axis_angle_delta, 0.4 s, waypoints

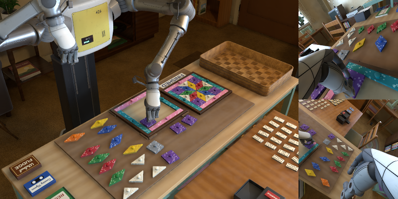R 445 -352 452, -37 0 -93, 93 0 -37, 11, tips 17 31 122, 18 70 123, 7 47 80, -10 44 71. L 574 -43 43, -2 -13 -99, -82 57 -6, 0, tips 18 -39 122, 19 -62 123, 7 -47 74, -11 -45 66. Base. Camera 1460 -905 1092, -57 56 -60, 70 71 0

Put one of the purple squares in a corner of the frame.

right position: 0.0 0.0 0.0; rotation: -1.00 -0.03 0.00 0.1; gripper: 1.1; thumb: 0.0 0.0 0.0; index: -0.1 0.0 0.0; middle: 0.0 0.0 0.0; ring: 0.0 0.0 0.0
left position: 0.4 -0.3 -1.0; rotation: -0.39 -0.69 0.61 0.1; gripper: 0.0; thumb: 0.0 -0.2 0.0; index: 0.0 0.2 -0.1; middle: 0.0 0.0 0.1; ring: 0.0 0.0 0.1
base: 0.0 0.0 0.0
